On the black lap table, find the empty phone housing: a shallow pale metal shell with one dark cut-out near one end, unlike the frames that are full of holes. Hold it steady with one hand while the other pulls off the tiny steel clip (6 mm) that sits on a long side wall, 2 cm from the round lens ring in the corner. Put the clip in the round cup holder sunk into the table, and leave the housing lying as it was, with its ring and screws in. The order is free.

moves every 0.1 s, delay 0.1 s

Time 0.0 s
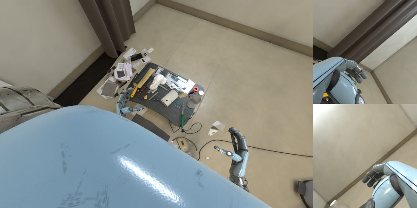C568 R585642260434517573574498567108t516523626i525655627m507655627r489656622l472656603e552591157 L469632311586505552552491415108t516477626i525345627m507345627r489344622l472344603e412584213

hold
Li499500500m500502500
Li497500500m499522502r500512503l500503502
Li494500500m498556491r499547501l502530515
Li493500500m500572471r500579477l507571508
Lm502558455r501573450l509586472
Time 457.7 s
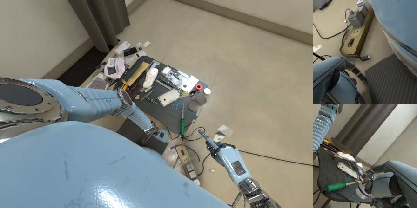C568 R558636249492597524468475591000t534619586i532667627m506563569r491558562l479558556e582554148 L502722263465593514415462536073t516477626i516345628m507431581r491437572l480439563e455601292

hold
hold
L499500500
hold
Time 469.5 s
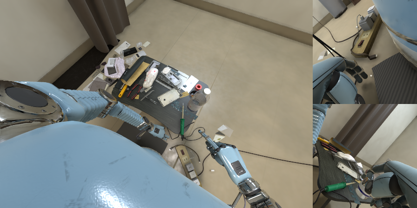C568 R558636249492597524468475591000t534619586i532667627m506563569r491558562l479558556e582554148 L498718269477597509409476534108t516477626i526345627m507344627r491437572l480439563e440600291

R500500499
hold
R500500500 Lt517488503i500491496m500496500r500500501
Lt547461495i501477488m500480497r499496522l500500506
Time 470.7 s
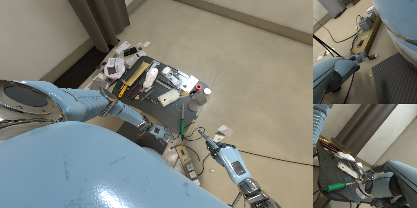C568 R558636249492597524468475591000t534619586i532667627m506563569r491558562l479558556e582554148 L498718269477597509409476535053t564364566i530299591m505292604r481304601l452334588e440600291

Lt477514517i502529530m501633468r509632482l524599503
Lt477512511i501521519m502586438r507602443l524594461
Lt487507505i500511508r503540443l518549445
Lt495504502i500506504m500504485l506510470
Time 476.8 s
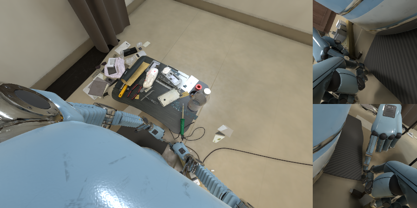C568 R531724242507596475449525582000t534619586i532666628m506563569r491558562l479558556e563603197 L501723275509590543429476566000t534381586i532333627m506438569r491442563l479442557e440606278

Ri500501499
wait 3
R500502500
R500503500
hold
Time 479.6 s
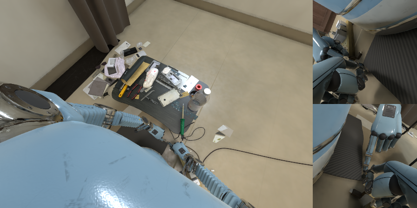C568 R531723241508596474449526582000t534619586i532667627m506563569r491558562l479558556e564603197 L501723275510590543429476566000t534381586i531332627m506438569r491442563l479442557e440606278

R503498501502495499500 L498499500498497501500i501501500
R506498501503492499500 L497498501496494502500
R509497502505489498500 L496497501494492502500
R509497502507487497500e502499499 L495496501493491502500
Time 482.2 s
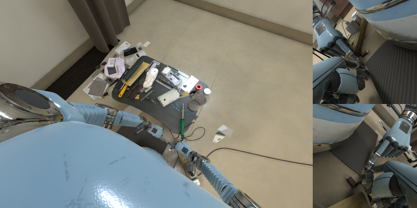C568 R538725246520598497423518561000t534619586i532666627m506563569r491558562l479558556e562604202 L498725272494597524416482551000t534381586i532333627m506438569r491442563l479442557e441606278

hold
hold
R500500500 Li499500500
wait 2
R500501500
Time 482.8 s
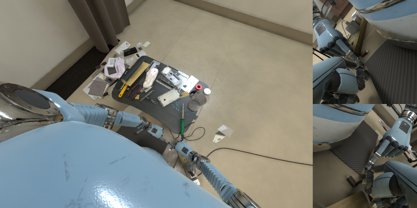C568 R538725246520598497423518561000t534619586i532666627m506563569r491558562l479558556e562604203 L498725272494597524416482551000t534381586i531333627m506438569r491442563l479442557e441606278

L500501500
hold
Ri500500501 Li501500500
hold
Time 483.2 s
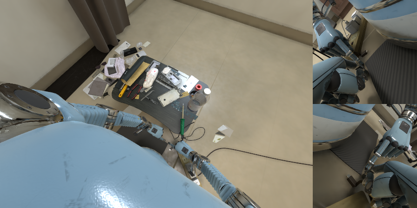C568 R538725246520598497422518561000t534619586i532666627m506563569r491558562l479558556e561604203 L498725272494597524416482551000t534381586i531333627m506438569r491442563l479442557e442606277

Li501500501
hold
hold
R500501500 L500501500i501500500
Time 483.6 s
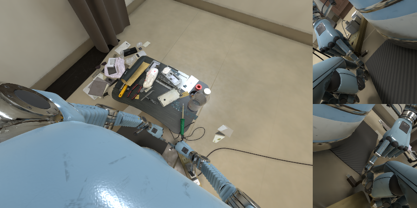C568 R538725246520598497422517561000t534619586i532666628m506563569r491558562l479558556e561604203 L498725273494597524416483551000t534381586i532333627m506438569r491442563l479442557e442606277

Ri500500499 Li501499499
R500501500 L500501500
hold
Li500501500
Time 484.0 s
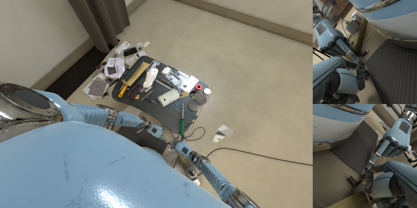C568 R538726246520598497422517561000t534619586i532667627m506563569r491558562l479558556e561604203 L498725273494597523416483551000t534381586i532333627m506438569r491442563l479442557e442606277

hold
Ri500500501
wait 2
R499500500i501500500 L500500500
R500499500 L500498500
R500499500
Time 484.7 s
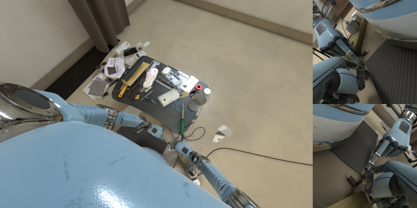C568 R538725246520598497422517561000t534619586i532666628m506563569r491558562l479558556e561604203 L498725273494597523416483551000t534381586i532333627m506438569r491442563l479442557e442606277

hold
hold
R500500500
hold
Ri500500499
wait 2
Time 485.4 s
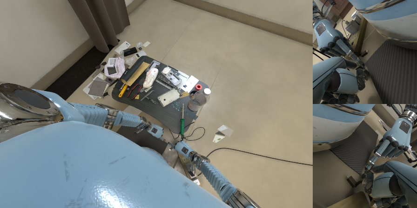C568 R538725246520598497423518561000t534619586i532667627m506563569r491558562l479558556e561604203 L498725273494597524416482551000t534381586i532333627m506438569r491442563l479442557e441606278

L501500499
Ri499500501 L502500499
L502500499
L502500499
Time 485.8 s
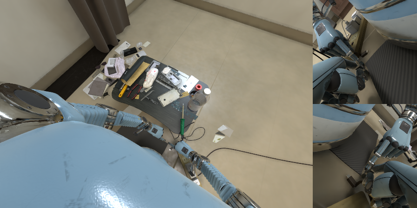C568 R538725246520598497423518561000t534619586i532667627m506563569r491558562l479558556e561604203 L498725272494597524416482551000t534381586i532333627m506438569r491442563l479442557e442606278

L502500499
L502500499
hold
L501499499
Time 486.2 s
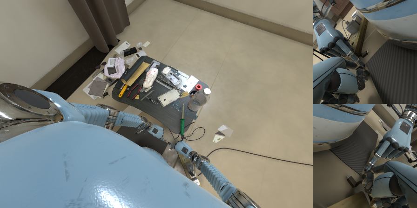C568 R538725246520598497422518561000t534619586i532667627m506563569r491558562l479558556e561604203 L499725272494597524416482551000t534381586i532333627m506438569r491442563l479442557e442606277

L502499499
L502500499
Ri500500499 L502500498
hold
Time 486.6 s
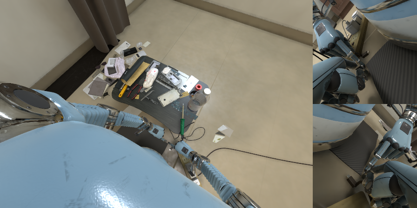C568 R538725246520598497422518561000t534619586i532667627m506563569r491558562l479558556e561604203 L500725272494597524416482551000t534381586i532333627m506438569r491442563l479442557e443606277

L501500499
L502500499
Ri500500501
hold
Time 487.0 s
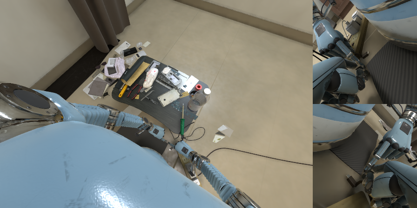C568 R538725246520598497423518561000t534619586i532667626m506563569r491558562l479558556e561604203 L501725271494597524416482551000t534381586i532333627m506438569r491442563l479442557e443606277

hold
hold
hold
hold
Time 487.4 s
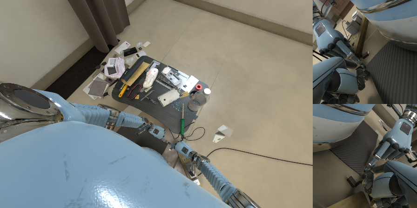C568 R538725246520598497423518561000t534619586i532667627m506563569r491558562l479558556e561604203 L501725271494597524416482551000t534381586i532333627m506438569r491442563l479442557e443606277

hold
hold
Ri500500499
hold
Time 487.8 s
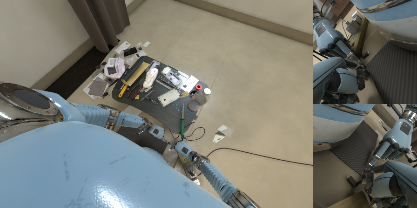C568 R538725246520598497423518561000t534619586i532667627m506563569r491558562l479558556e561604203 L501725271494597524416482551000t534381586i532333627m506438569r491442563l479442557e443606277

R500500501
L500499499
R499499502i500500501
R499499502 L499500499
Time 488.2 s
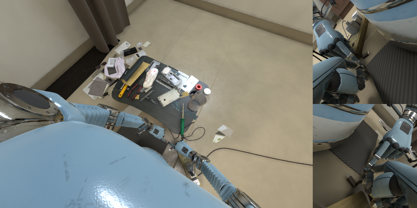C568 R538725246520598497423518561000t534619586i532667626m506563569r491558562l479558556e561604203 L501725271494597524416482551000t534381586i532333627m506438569r491442563l479442557e443606277

L500500499
hold
hold
R500500500
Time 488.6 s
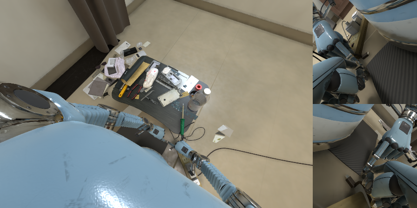C568 R537725247520598497423518561000t534619586i532667627m506563569r491558562l479558556e561604203 L501725270494597524416482551000t534381586i532333627m506438569r491442563l479442557e443606277

hold
hold
hold
hold
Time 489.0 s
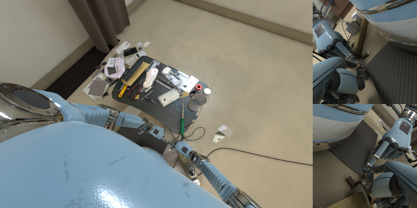C568 R537725247520598497423518561000t534619586i532667627m506563569r491558562l479558556e561604203 L501725270494597524416482551000t534381586i532333627m506438569r491442563l479442557e443606277

hold
hold
hold
hold
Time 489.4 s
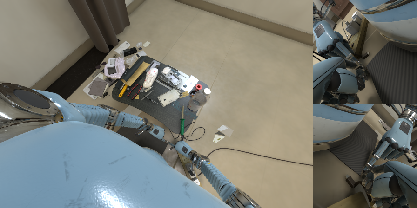C568 R537725247520598497423518561000t534619586i532667627m506563569r491558562l479558556e561604204 L501725270494597524416482551000t534381586i532333627m506438569r491442563l479442557e443606277

hold
R499500501
hold
R499500501
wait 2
Ri500500499
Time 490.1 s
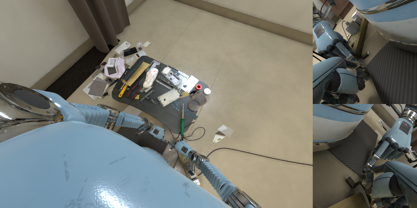C568 R537725247520598497423518561000t534619586i532667627m506563569r491558562l479558556e561604204 L501725270494597524416482551000t534381586i532333627m506438569r491442563l479442557e443606277

hold
hold
L501500499
R499500500
Ri500500501 L501500500
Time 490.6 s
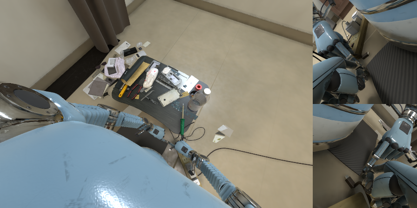C568 R537725247520598497423518561000t534619586i532667627m506563569r491558562l479558556e561604204 L501725270494597524416482551000t534381586i532333627m506438569r491442563l479442557e443606277

hold
hold
hold
hold
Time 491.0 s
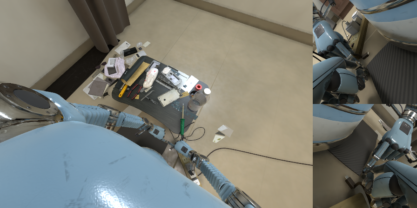C568 R537725247520598497423518561000t534619586i532667627m506563569r491558562l479558556e561604204 L501725270494597524416482551000t534381586i532333627m506438569r491442563l479442557e443606277

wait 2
Ri500500499
L501499501
R499499500
L501500501
R500500500i500500501
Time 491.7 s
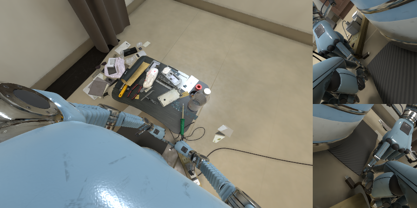C568 R537725247520598497423518561000t534619586i532667626m506563569r491558562l479558556e561604204 L501725271494597524416482551000t534381586i532333627m506438569r491442563l479442557e443606277

hold
hold
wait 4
R499500500 L501500500
hold
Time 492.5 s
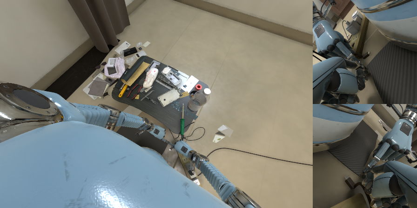C568 R537725247520598497422518561000t534619586i532667627m506563569r491558562l479558556e561604204 L502725271494597524416482551000t534381586i532333627m506438569r491442563l479442557e444606277

hold
hold
Ri500500499
hold
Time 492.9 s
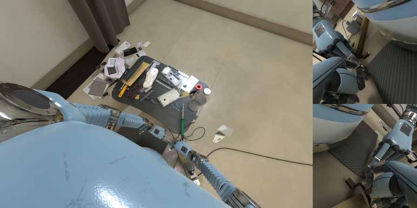C568 R536725247520598497423518561000t534619586i532667627m506563569r491558562l479558556e561604204 L502725271494597524416482551000t534381586i532333627m506438569r491442563l479442557e444607277

hold
hold
hold
hold
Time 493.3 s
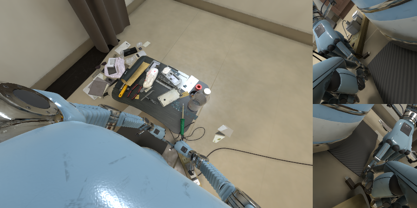C568 R536725247520598497423518561000t534619586i532667627m506563569r491558562l479558556e561604204 L502725271494597524416482551000t534381586i532333627m506438569r491442563l479442557e444606277

hold
hold
hold
hold
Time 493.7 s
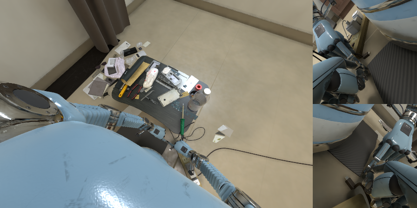C568 R536725247520598497423518561000t534619586i532667627m506563569r491558562l479558556e561604204 L502725271494597524416482551000t534381586i532333627m506438569r491442563l479442557e444606277

hold
hold
hold
L501499500
